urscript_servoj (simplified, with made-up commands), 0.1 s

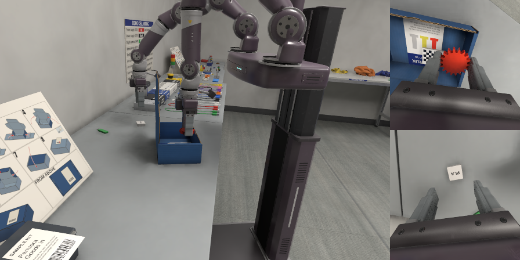R joints 13 51 50 41 0 39 -25, 516 -297 119, -1 1 -100, -19 98 1, 70. L joints -21 39 38 105 6 -2 16, 330 85 125, 0 1 -100, -3 100 1, 53. Torso joints 873. Base. Camera 463 995 478, -16 -92 -36, -99 15 6
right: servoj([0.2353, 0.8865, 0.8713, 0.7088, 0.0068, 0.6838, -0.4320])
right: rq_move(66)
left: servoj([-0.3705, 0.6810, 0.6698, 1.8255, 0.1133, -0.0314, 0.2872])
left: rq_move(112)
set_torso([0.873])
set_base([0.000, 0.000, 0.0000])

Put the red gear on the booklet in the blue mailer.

right: servoj([0.2355, 0.8873, 0.8707, 0.7082, 0.0075, 0.6843, -0.4329])
left: servoj([-0.5281, 0.7390, 0.5960, 1.7874, 0.0851, 0.0232, 0.4707])
left: rq_move(132)
set_base([0.000, 0.000, -0.0001])
